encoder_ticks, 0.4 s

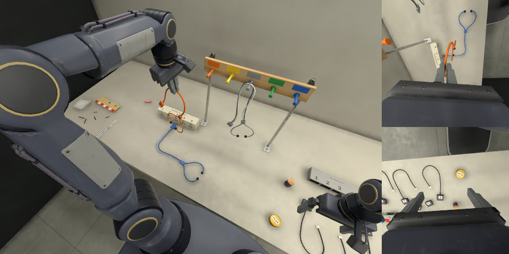R joints 8 5 -1 130 -28 45 11, 308 -280 186, 0 0 -100, 0 100 0, 110. L joints -29 4 -32 92 -17 73 73, 432 308 380, 18 -1 -98, -95 28 -18, 5. Torso joints 563. Base. Camera 38 35 769, 54 29 -79, 46 -89 0
2142,2105,2035,3526,1726,2565,2170,110,1713,2094,1683,3098,1851,2882,2881,5,563,0,0,2048

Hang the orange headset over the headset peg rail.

2143,2106,2034,3526,1725,2563,2170,110,1626,2160,1720,3003,1858,2941,3146,6,563,0,0,2048
